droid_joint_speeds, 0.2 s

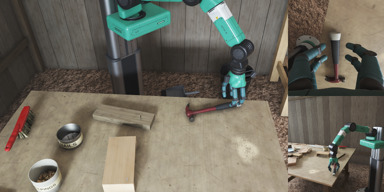R joints -12 71 66 -3 44 37, 655 114 52, -2 -4 -100, 92 -40 0, 51, tips 18 -34 147, 18 34 146, -18 34 146, -18 -34 146. Torso joints 862. Camera 1239 -734 896, -65 42 -64, 59 81 -7

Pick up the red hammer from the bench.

[0.00, 0.17, -0.08, 0.00, -0.09, 0.01, 0.69, 0.000, 0.024, -0.005, 0.000, -0.036, -0.005, 0.000, -0.036, -0.005, 0.000, 0.036, -0.005, 0.000]
